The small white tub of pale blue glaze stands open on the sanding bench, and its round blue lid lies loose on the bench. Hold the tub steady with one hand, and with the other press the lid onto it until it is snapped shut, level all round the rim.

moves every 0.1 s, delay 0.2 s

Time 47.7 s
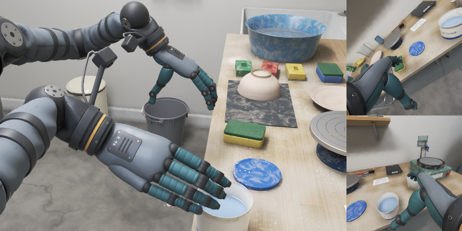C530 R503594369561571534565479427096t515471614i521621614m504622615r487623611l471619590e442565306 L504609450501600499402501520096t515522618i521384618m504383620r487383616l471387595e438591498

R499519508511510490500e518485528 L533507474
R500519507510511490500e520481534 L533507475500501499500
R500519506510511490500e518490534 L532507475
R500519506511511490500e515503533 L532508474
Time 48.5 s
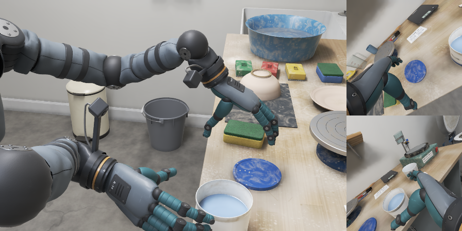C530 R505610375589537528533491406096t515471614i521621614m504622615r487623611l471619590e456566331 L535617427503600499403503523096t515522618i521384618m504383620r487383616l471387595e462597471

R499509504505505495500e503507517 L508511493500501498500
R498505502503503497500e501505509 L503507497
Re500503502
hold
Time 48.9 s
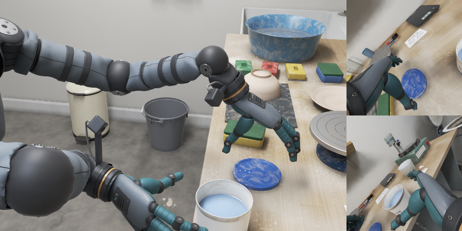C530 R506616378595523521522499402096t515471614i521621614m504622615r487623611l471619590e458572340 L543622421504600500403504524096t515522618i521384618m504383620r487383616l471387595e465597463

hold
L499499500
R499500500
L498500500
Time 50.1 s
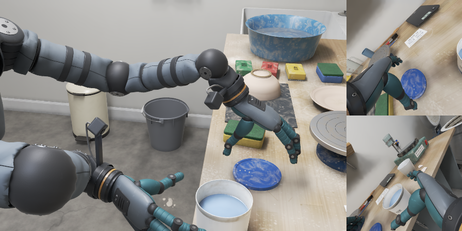C530 R506617378595522520521500402096t515471614i521621614m504622615r487623611l471619591e458573341 L543623421505600499403505524096t515522618i521384618m504383620r487383616l471386595e465597463

R526513503i500486507m500487507r500487507l500489508 L499523498
R522510503500500501500i500485505m500487504r500487504l500490507 L498518498500500501500
R515505502t500503502i500488503m500488502r500488502l500491506 L498512499
R506501501t500505502i500492501m500489500r500490501l500493504 L498505499
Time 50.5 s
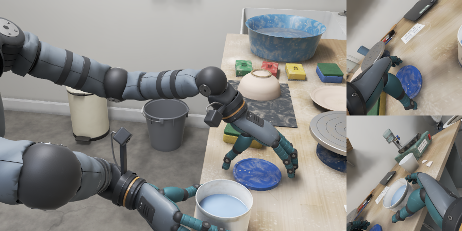C530 R517623379595522520521500402096t515483621i521606623m504608624r488608620l472606601e458575345 L543633421504600499403504524096t515522618i521384618m504383620r487383616l471387595e463601463

Rt500503501i500494500m500488500r500488500l500495503
Rt501505501i500499500m500501500r500495500l500496502
Rt501509502i500497501m500503500r500499500 L498502500500500499500
R499499499t501514504i500495502m500502501r500499500
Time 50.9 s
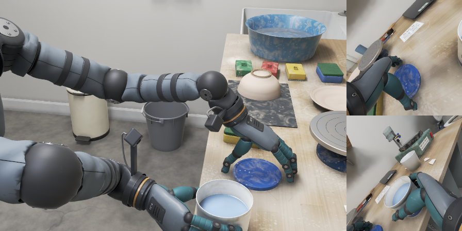C530 R520624380595523520521500402095t514485622i521596625m504595625r488595622l472597606e458576346 L543635420503600499403503524096t515522617i521384618m504383620r487383616l471386595e463602462

Rt500511503i500493501m500499500 Lt500496502i500503502m500504502r500503502l500502502
Rt500515504i500486501m500493500l500498501 Lt500491505i500508505m500509505r500509505l501507506
Rl501495502 Lt500488506i500512506m500513505r500512505l501511508
Ri500488501r500496501 Lt500488506i500514505m500514504r500512504l501510507
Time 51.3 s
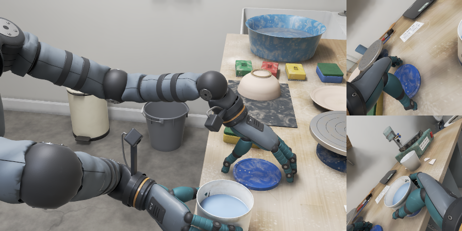C530 R520624380595523520521500402093t515489623i521597625m504597626r487596621l472595607e458576346 L543635420503600499403503523096t515522618i521386620m504386621r487385617l471388596e463602462

Rt501518504i500489501r500497501l500497501 Lt500483505i500512502m500514502r500510502l500509505
Lt500483504i500509501m500511501r500511501l500507504
Lt501496502i500500501m500511501r500512500l500507503
Lt501498501m500514501r500511500l500504502
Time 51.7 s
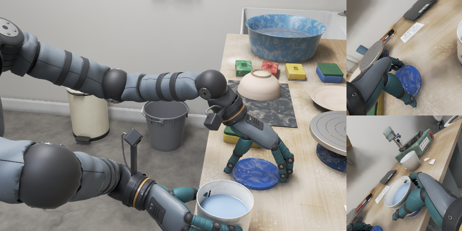C530 R520623380595523520521500402093t514488623i521596625m504596625r487596622l472591608e458576346 L543634420504600499403504524096t514517621i521400625m504396624r487400622l472401605e463602462

Lm500508501r500498500l500506503
L496506500t500482505i500508501m500502501r501501500l500499500
Rt500515504r500498500 Lt500467507i500515502m500505501r501502500
Lt501457506i499519502m500509501r500504500
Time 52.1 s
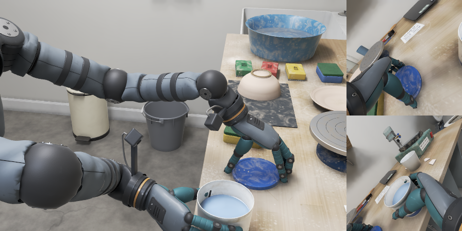C530 R520624380595523520521500402093t515489623i521596625m504596625r487596622l472591608e458576346 L544634420505600499403505524096t515519620i521400626m504401625r487404622l472408608e463602462

Lt501459505m501511501r500505501
Lr500506501
Li499519501
Lm501512500r501506500
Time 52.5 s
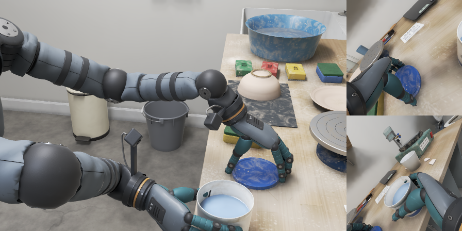C530 R520623380595523520521500402096t514486622i521596625m504596625r487596622l472591608e458576346 L543633420504600499403505523096t515515622i521402626m504399625r487403622l472405607e463602462

hold
L498505500
L497498499
L497488499
L496473496500501499500
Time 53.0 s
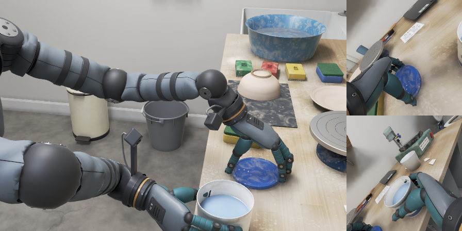C530 R520624380595523520521500402096t514486622i521596625m504596625r487596622l472591608e458576346 L544633420504600499403504523096t515515622i521402626m504400625r487404621l472405607e463601462

L494462493500504499500
L491459488500509500500
L489460483500514501500t499462504r501507501
L487464478500516501500
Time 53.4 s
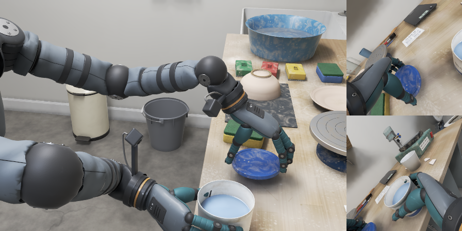C530 R520624380595523520521500402096t514486622i521596625m504596625r487596622l472591608e458576346 L542624419504600499404504526096t515514622i521402625m504400625r487403621l472405607e465598462

L484469474501517500500
L482475471501517500500
L480481467500516500500
L478487465500516501500
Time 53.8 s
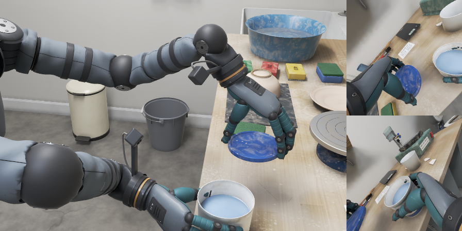C530 R520624380595523520521500402096t514486622i521596625m504596625r487596622l472591608e458576346 L537608410503600499412503548096t515514622i521402625m504400625r487403622l472405607e469591460

L477492463501516501500
L478498463501516500500
L479503464500516500500
L481508469500515500500t498463504i499520502
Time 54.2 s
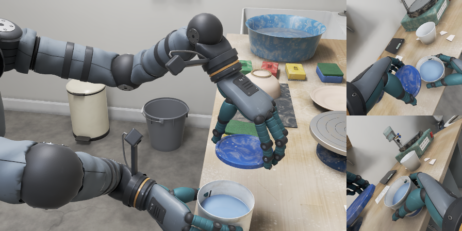C530 R520624380595523520521500402095t514486622i521596625m504596625r487596622l472591608e458576346 L528602395502600499427502568096t515514622i521402625m504400625r487403622l472405607e471589453

Rt501517504m500496500r501497500l500499500 L484510475500514501500
L489508483500510501500
L492506489500506500500
L495503495500503499500
